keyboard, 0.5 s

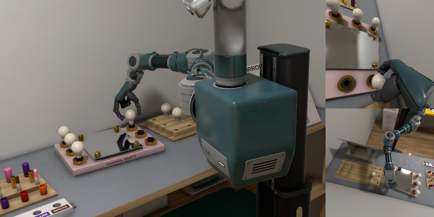R -174 581 1654, 25 97 -2, -97 25 7, 58, tips 15 10 125, 24 83 125, 7 83 125, -10 40 66, -22 39 59. Base. Camera 677, -2 32 95, 100 7 0

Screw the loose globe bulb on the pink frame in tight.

> q60 x1
